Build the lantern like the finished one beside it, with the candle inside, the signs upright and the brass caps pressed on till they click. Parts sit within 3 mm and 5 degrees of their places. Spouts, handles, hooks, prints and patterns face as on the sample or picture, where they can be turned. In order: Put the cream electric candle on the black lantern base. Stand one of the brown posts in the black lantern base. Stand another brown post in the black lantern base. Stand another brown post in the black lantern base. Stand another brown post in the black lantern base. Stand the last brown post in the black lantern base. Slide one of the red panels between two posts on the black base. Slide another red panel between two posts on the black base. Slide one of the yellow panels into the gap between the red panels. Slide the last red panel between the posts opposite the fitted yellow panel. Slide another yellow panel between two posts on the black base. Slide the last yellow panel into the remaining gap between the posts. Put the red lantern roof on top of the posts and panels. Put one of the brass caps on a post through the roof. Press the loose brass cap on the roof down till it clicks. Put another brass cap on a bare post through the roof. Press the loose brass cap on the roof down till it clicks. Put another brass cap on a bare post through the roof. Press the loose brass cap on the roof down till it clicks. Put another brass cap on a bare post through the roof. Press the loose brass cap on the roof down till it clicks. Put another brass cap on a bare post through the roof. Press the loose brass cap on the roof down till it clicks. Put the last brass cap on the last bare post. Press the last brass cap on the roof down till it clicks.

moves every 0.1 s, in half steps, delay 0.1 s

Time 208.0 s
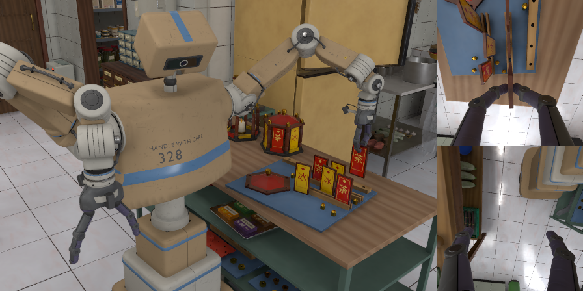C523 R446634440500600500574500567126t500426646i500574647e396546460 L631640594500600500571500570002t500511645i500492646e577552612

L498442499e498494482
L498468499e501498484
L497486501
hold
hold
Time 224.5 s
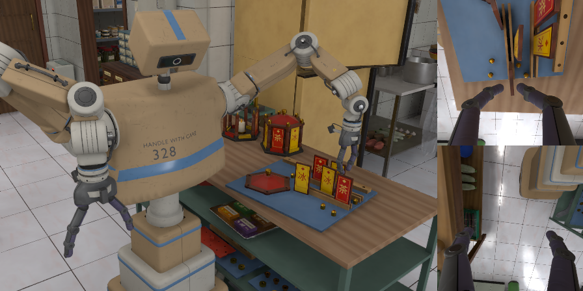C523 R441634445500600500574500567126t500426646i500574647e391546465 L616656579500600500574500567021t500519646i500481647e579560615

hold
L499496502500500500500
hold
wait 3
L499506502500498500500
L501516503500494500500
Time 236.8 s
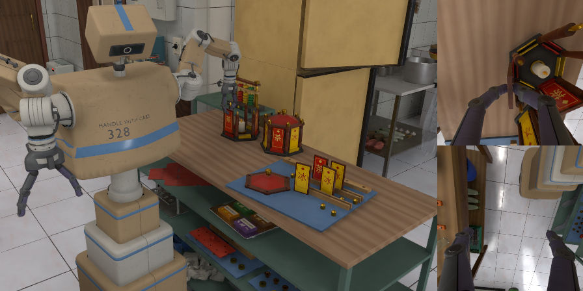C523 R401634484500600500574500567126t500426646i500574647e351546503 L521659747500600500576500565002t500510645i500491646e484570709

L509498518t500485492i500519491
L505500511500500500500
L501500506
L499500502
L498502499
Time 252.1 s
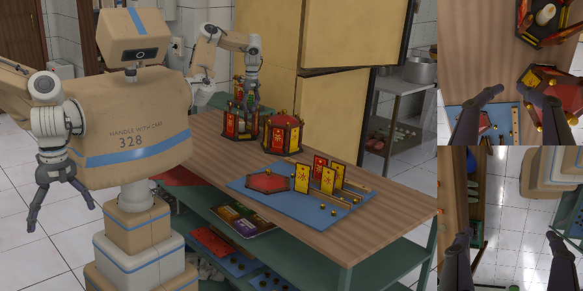C523 R413634467500600500574500567126t500426646i500574647e364546487 L545646708500600502573499568020t500519646i500482647e495562688

L539504391497494501500e531498494
L538504396497494501500e538492489
L538504393497494501500e548498489
L539504391497494501500
L538504393498494499500
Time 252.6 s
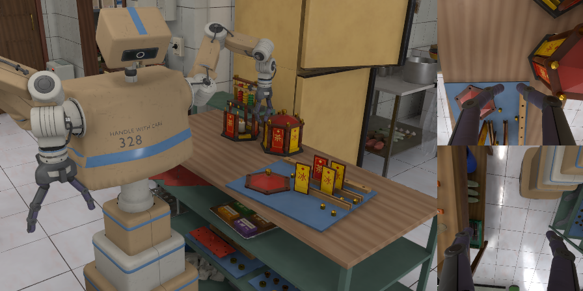C523 R413634467500600500574500567126t500426646i500574647e364546487 L556647680500600501570499572020t500519646i500482647e504561686

L538504396498494499500e565494471
L538504396497494501500e570494463
L538504393497494501500e575496456
L538504393498494499500e573496448
L538504396498494499500e574502443
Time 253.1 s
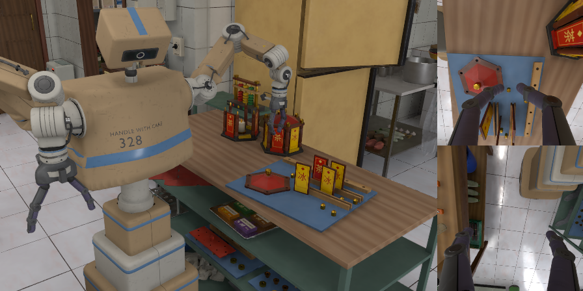C523 R413634467500600500574500567126t500426646i500574647e363546487 L567649651500600501566499575020t500519646i500482647e524561678

L539504394498494499500e573508438
L538502396497494498500e565504431
L538502396497494498500e557498418
L538502396498494499500e551496409
L536508399498494499500e545502407
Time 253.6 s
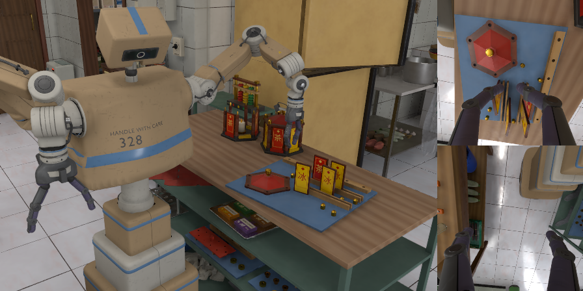C523 R414634467500600500574500567126t500426646i500574647e363546487 L578651622500600501561499579020t500519646i500482647e542561659

L532514413
L519520446497498498500
L508522477
L502514497
hold
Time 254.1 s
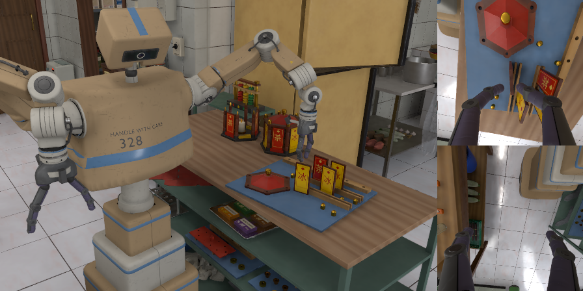C523 R413635467500600500574500567126t500426646i500574647e363546487 L585656604500600501559500581020t500519646i500482647e551562641

hold
L500496500500500500500
hold
hold
hold
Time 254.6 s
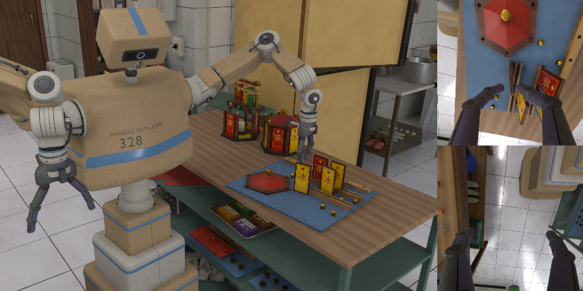C523 R413634467500600500574500567126t500426646i500574647e363546487 L585657603500600500559500581020t500519646i500482647e551563641

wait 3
L498496503
hold
L499498502
hold
hold
L498506503
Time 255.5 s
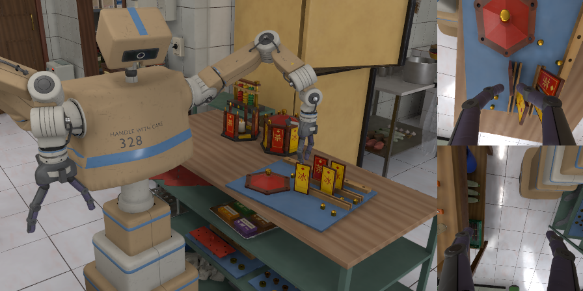C523 R413634467500600500574500567126t500426646i500574647e363546487 L585657604500600500559500581020t500519646i500482647e551563641

L499516504500498500500
L499526504
L498532503500498500500
L499528502
L499520502
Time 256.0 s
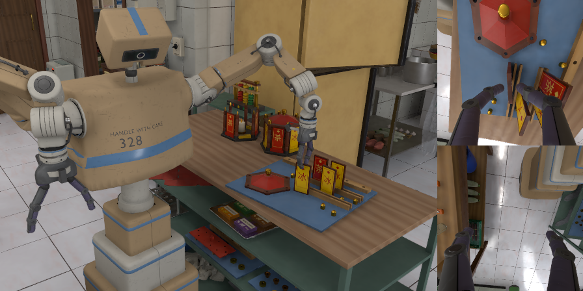C523 R413634467500600500574500567126t500426646i500574647e363546487 L585664604500600500558500582020t500519646i500482647e553566641

L497510501
hold
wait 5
Lt500495500i500505500
hold
Lt500495500i500505500
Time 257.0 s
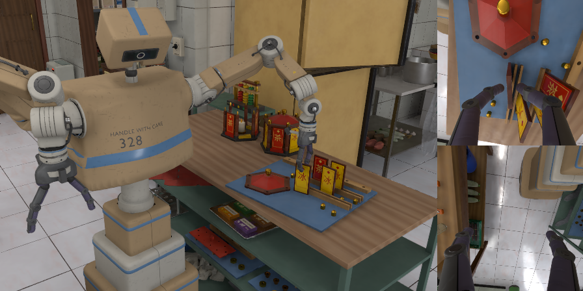C523 R413634467500600500574500567126t500426646i500574647e363546487 L585666604500600500558500582019t500518646i500482647e554567641

Lt500495500i500505500
Lt500495500i500505500
Lt500495500i500505500
Lt500495500i500503500
Lt500495497i500508496
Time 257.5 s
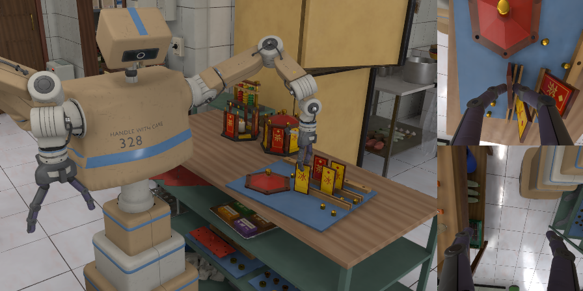C523 R413634467500600500574500567126t500426646i500574647e363546487 L585666604500600500558500582005t500511647i500489647e553567641

Lt500490495i500517492
Lt500486492i500524487
L499488502i500522489
L499472502t500485493i500522489
L496454507t500486493
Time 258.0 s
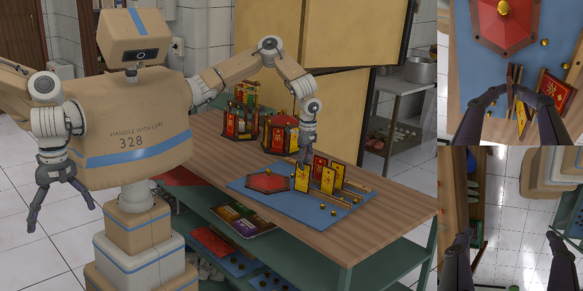C523 R413634467500600500574500567126t500426646i500574647e363546487 L585664604500600500558500582002t500509645i500490646e553567641

L488438518500496500500
L477444542500492500500
L461470573500486500500
L452490593500484500500
L451498599502482501500e457510587
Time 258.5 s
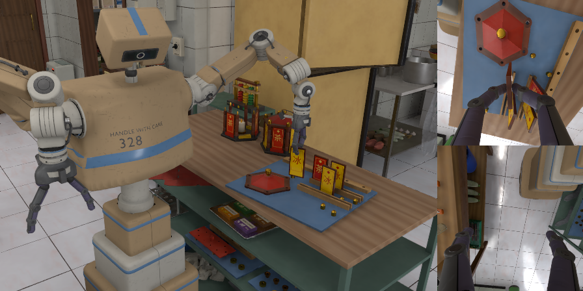C523 R413635467500600500574500567126t500426646i500574647e363546487 L580653616501600499551500586002t500509645i500490646e547563653

L451500599502482501500e446500577
L449498598502482501500e438496572
L448498600502482501500e430492562
L448498603502482501500
L453498599502482501500
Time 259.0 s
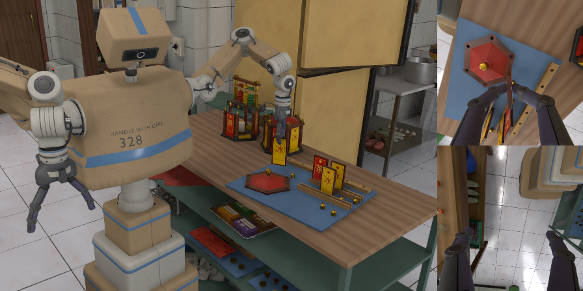C523 R413634467500600500574500567126t500426646i500574647e363546487 L567654642500600499537501593002t500509645i500490646e531564675

L458496599502482501500e427492538
L460496600502482501500e430496533
L463498603503482499500e433496525
L466498602503484499500
L469498604502484501500
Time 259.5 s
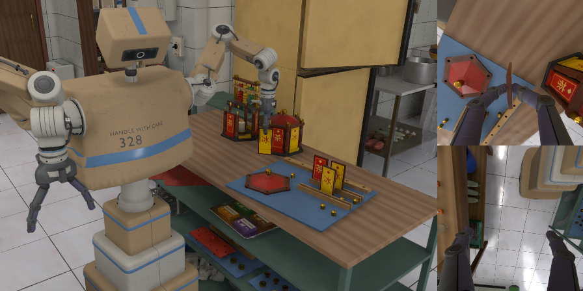C523 R413634467500600500574500567126t500426646i500574647e363546487 L556654669500600499521501598002t500509645i500490646e510562685

L473496605502482501500
L476496604502482501500
L479496607503482499500
L482498606503482499500
L484498607503482499500
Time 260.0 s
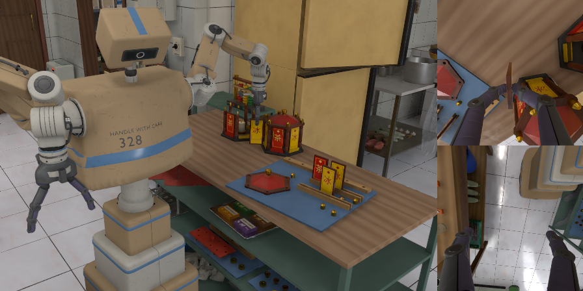C523 R413634467500600500574500567126t500426646i500574647e364546487 L549654697500600499504501600002t500509645i500490646e500562687

L486498608502482501500
L487496609500482500500
L488496608501484498500
L488502600503484499500
L487508595503484499500
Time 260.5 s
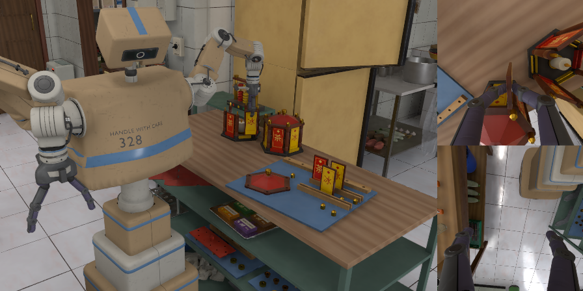C523 R413634467500600500574500567126t500426646i500574647e363546487 L545654726500600499488501599002t500509645i500490646e506566689

L492516569503488499500
L496522536
L498518511
L499508502
hold
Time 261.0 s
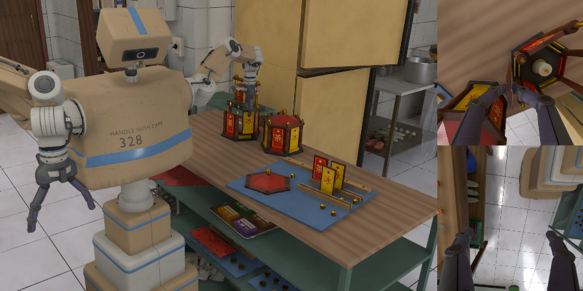C523 R413634468500600500574500567126t500426646i500574647e363546487 L544659739500600500481500598002t500509645i500490646e514576690

hold
hold
hold
hold
L498496499
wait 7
L493498503
L492498509
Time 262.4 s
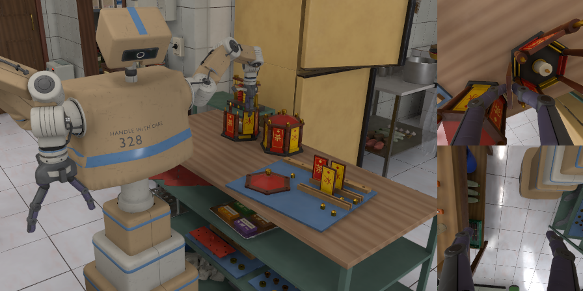C523 R413634467500600500574500567126t500426646i500574647e363546487 L544659739500600500481500598002t500509645i500490646e514576690

L486500517497498501500
L483502522496498499500
L484500521
L488498514
L494498506
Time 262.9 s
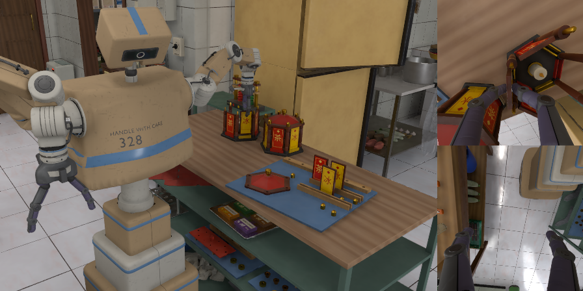C523 R414634468500600500574500567126t500426646i500574647e363546487 L541660743500600498480502598002t500509645i500490646e516580691

L497500501500500500500
L497502501
L497502501
L498500499
L498500499
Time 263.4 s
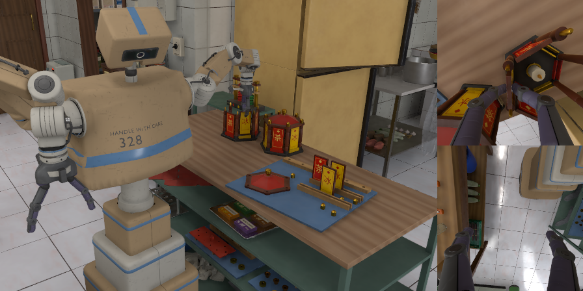C523 R413634468500600500574500567126t500426646i500574647e363546487 L541661744500600498480502598002t500509645i500490646e516581691

L497502501
L498506499
L498508499
L498510499
L498512499
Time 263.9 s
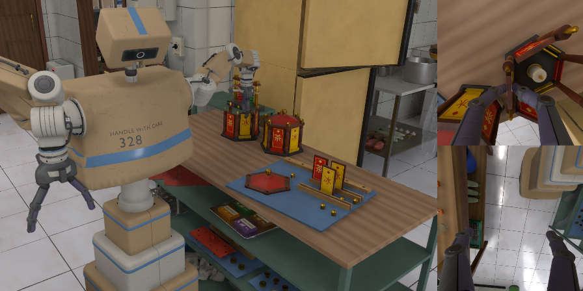C523 R413634468500600500574500567126t500426646i500574647e363546487 L541663744500600498480502598002t500509645i500490646e516582691

L498512499
L497506501
hold
hold
hold
hold
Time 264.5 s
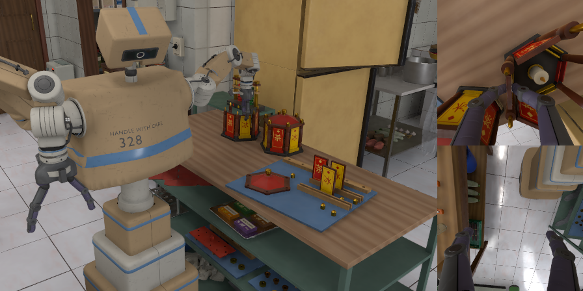C523 R413634467500600500574500567126t500426646i500574647e363546487 L541666744500600498480502598002t500509645i500490646e516583692

Lt500493497i500512495
Lt500501500i500501500
Lt500502500i500498500
Lt500504500i500496500
Lt500507500i500492500
Lt500508500i500492500
Lt500505500i500495500
hold
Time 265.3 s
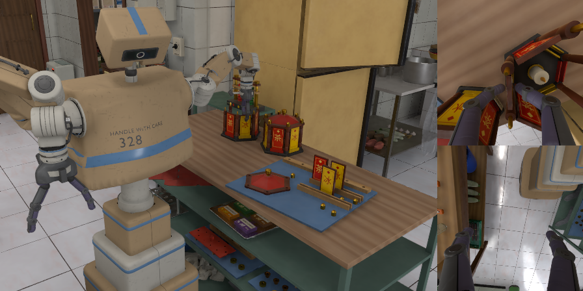C523 R413634468500600500574500567126t500426646i500574647e364546487 L541666744500600498480502598019t500518646i500482647e516584692

hold
hold
hold
hold
L498488499
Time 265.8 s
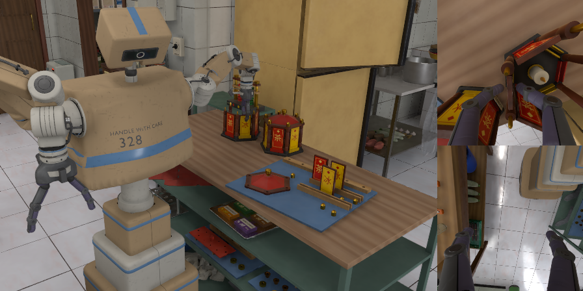C523 R413634468500600500574500567126t500426646i500574647e363546487 L541666744500600498480502598020t500519646i500482647e516584692

L498472499
L499452494
L501434484498504499500
L508438462498508499500
L517460435500514500500
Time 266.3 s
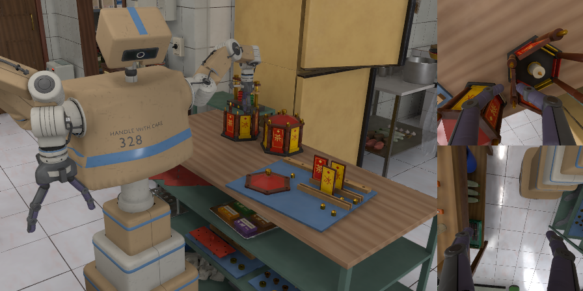C523 R413634468500600500574500567126t500426646i500574647e363546487 L541655742501600498482502598020t500519646i500482647e516577690

L524478413500518500500
L528490401500522500500
L529496395498524499500
L530498393498524499500
L530498397498522499500
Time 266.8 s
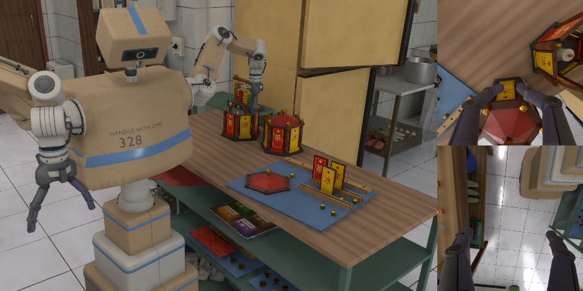C523 R413634467500600500574500567126t500426646i500574647e364546487 L549651717500600499501501600020t500519646i500482647e506564687

L532498394497522501500
L534500395497522501500
L537500397500522500500
L540498400498524499500
L544498402498524499500
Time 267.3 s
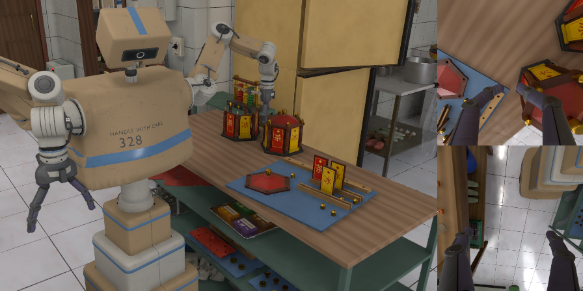C523 R413634467500600500574500567126t500426646i500574647e364546487 L559651689500600500522500598020t500519646i500482647e507561685

L544498405498522499500
L546498406497522501500
L552498407498522499500
L555498410500522500500
L557498411500524500500
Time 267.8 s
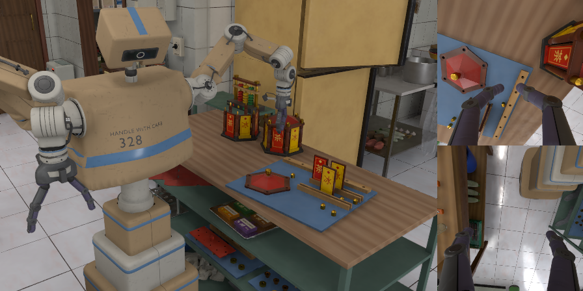C523 R413634467500600500574500567126t500426646i500574647e363546487 L573651663499600500542501591020t500519646i500482647e522562679

L560498410498524499500
L562498411499522497500
L562496414499522497500
L565496413498524499500
L565498413498524499500
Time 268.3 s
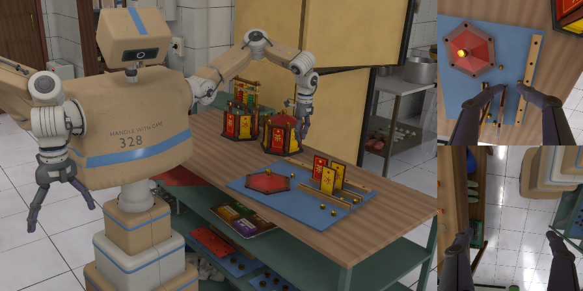C523 R414634467500600500574500567126t500426646i500574647e363546487 L590652640499600500561500580020t500519646i500482647e542565663

L562502414499522497500
L555506424499520497500
L542512441498516496500
L521520468
L506516492498504499500
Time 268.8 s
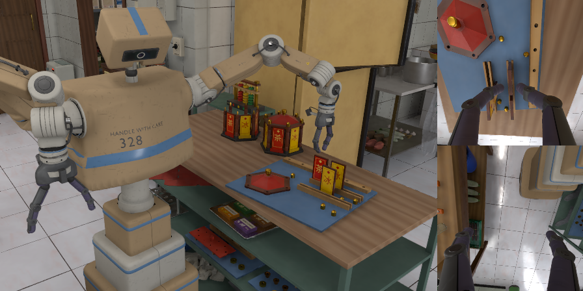C523 R414635467500600500574500567126t500426646i500574647e363546487 L605655620499600501573500568020t500519646i500482647e553566639

L500506500498502499500
hold
hold
hold
hold
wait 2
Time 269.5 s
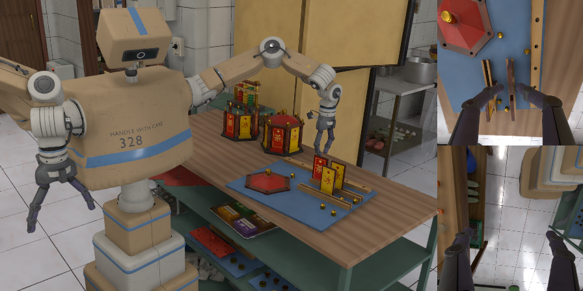C523 R413634467500600500574500567126t500426646i500574647e363546487 L606657620500600500574500567020t500519646i500482647e554568638

hold
L496504502500498500500
L495514504500496500500
L495526504500496500500
L496532502
L497528501
L497518501
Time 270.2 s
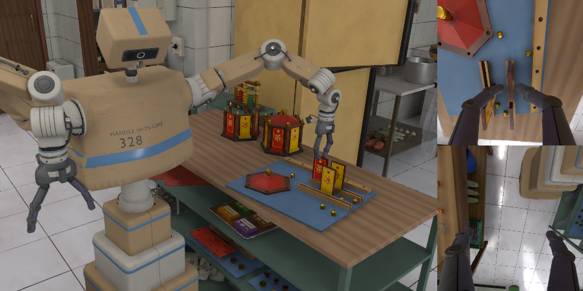C523 R413634467500600500574500567126t500426646i500574647e363546487 L605663621500600500572500569020t500519646i500482647e555570639

L497508501
hold
hold
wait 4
Lt500496500i500505500
hold
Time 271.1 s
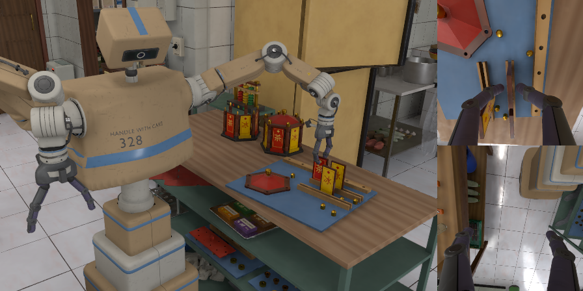C523 R413634467500600500574500567126t500426646i500574647e363546487 L605666620500600500572500569020t500519646i500482647e556572639

Lt500496500i500505500
Lt500496500i500505500
Lt500496500i500505500
Lt500496500i500505500
Lt500496500i500505500
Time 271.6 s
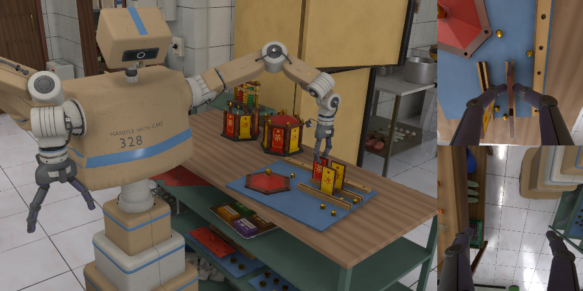C523 R413634467500600500574500567126t500426646i500574647e363546487 L605666620500600500572500569007t500512646i500489647e556572639

Lt500498499i500504498
Lt500493497i500512494
Lt500488493i500520489
L497488501t500486493i500521489
L497472501t500486493
L497444501
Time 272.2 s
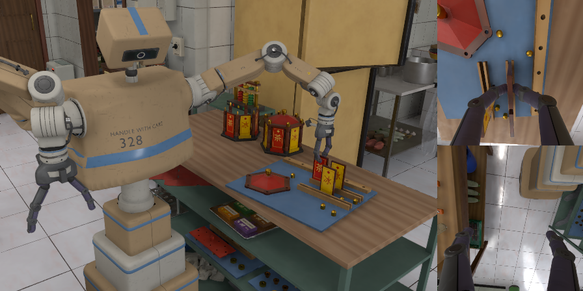C523 R414634467500600500574500567126t500426646i500574647e363546487 L605664621500600500572500569002t500510645i500491646e556572639

L497412501
L496392499
L496386499
L497388501
L497388501
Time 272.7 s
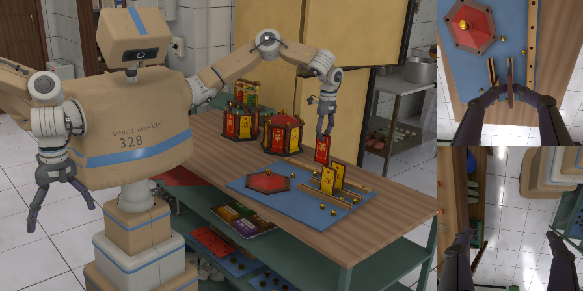C523 R413634467500600500574500567126t500426646i500574647e363546487 L605640621500600500572500569002t500510645i500491646e551561637

L497406498
L497434498
L497460501
hold
hold
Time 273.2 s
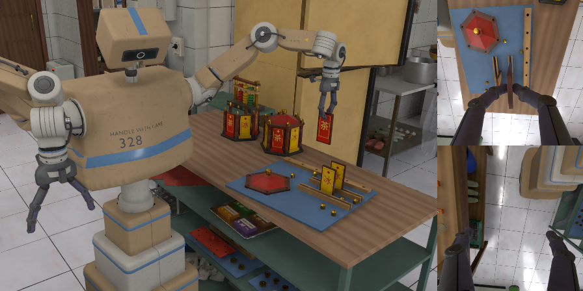C523 R413634467500600500574500567126t500426646i500574647e363546487 L605621620500600500572500569002t500510645i500491646e546553627

hold
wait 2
L497496501
hold
B493502500
B480505500
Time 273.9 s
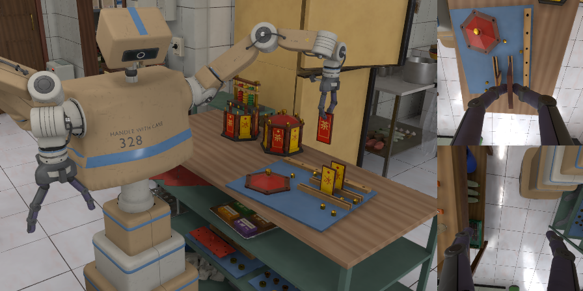C523 R413635467500600500574500567126t500426646i500574647e363546487 L605621620500600500572500569002t500510645i500491646e546553626

B467509500
B456511500
B448513500
B443515500
B441516500
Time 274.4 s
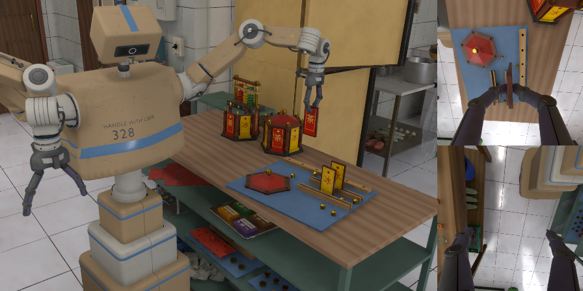C523 R402634488500600500574500567126t500426646i500574647e353546505 L594621641500600500572500569002t500510645i500491646e536552644

B444514500
B450513499
B459511500
B471508500
B485504500
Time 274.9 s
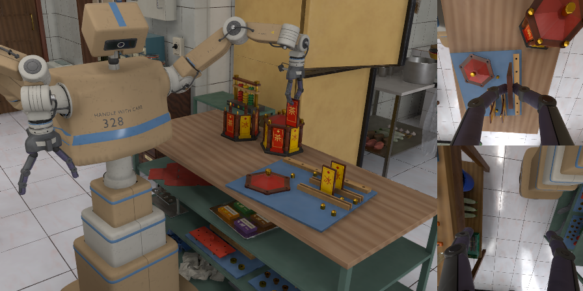C523 R390634512500600500574500567126t500426646i500574647e341546530 L582621665500600500572500569002t500510645i500491646e523553669

hold
hold
hold
hold
L494496508
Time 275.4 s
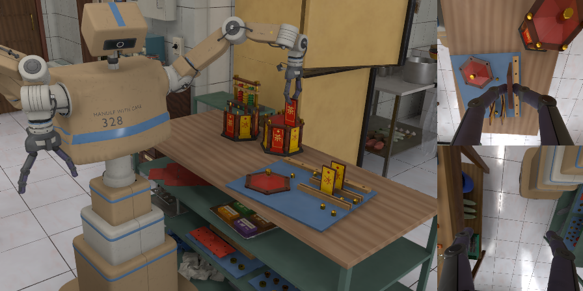C523 R389635513500600500574500567126t500426646i500574647e339546533 L581621666500600500573500569002t500510645i500491646e522553672

L491498518500496500500
L482498534500490500500
L472498563500484500500
R497498501 L463498588500478500500
L458498602500474500500
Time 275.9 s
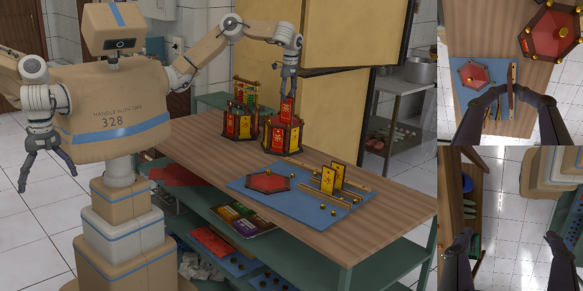C523 R389635514500600500574500567126t500426646i500574647e338546533 L577622676500600500566500575002t500510645i500491646e519551680

L457498604500472500500e468490570
L457498604502472501500
L455498604502472501500
L457498604503472499500e465496549
L456498605502472501500e466496540
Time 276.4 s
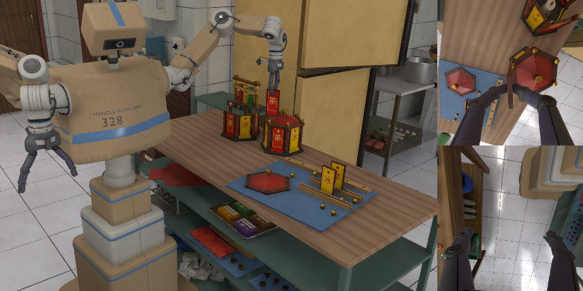C523 R389634514500600500574500567126t500426646i500574647e339546533 L566622704500600499544501590002t500510645i500491646e510549700

L456496603502472501500
L457496604503474499500
L457498604503474499500
L456498605502472501500e485504519
L457498604502472501500e494506513
